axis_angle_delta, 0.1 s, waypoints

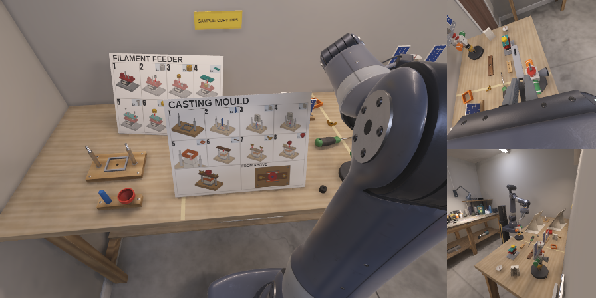R 439 -288 1159, 4 -71 -70, -100 -4 -2, 15. Base. Head -5 47. Camera 20 146 1510, 68 -6 -73, -9 -100 0

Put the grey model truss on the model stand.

position: -0.5 -0.9 -0.9; rotation: 0.16 0.47 -0.87 1.3; gripper: 0.0
base: 0.0 0.1 0.0
head: 0.8 -0.1
